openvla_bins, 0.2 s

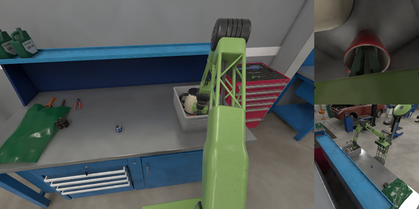R 330 114 1120, 0 77 64, 92 25 -29, 13. Base. Camera 854, 0 -76 -64

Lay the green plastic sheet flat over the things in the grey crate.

128 128 128 128 128 128 20 128 128 128
